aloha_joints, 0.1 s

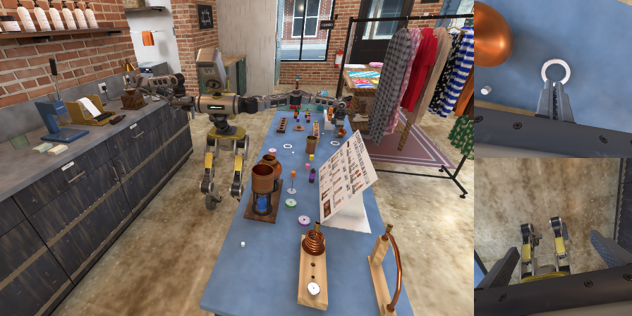R joints 134 41 -95 114 -50 98 -106, 315 -134 281, 0 0 -100, 0 -100 0, 110. L joints 76 115 -94 39 -74 84 12, -14 786 67, 0 1 -100, 100 -1 0, 3. Torso joints 299. Base. Camera 1490 463 751, -83 -20 -51, -21 98 -4
[1.332, 2.015, -1.637, 0.677, -1.285, 1.468, 0.202, 0.03, 2.332, 0.718, -1.657, 1.987, -0.877, 1.716, -1.844, 1.00, 0.299, 0.000, 0.000, 0.000]

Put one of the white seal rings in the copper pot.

[1.404, 1.984, -1.749, 0.653, -1.264, 1.417, 0.197, 0.06, 2.332, 0.718, -1.657, 1.987, -0.877, 1.716, -1.844, 1.00, 0.299, 0.000, 0.000, 0.000]
